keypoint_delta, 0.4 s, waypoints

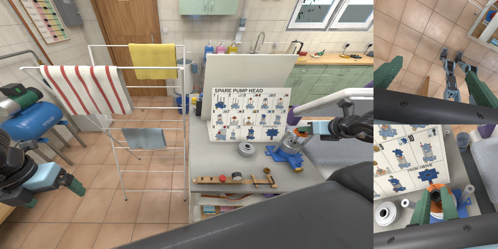R 512 380 403, 2 71 70, 100 0 -2, 19. L -360 384 134, 0 100 0, 97 0 25, 110. Base. Head -14 41. Camera 565, 0 66 75, 100 0 0

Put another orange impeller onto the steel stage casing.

R500513500519500500481500500 L500500500 B500500500
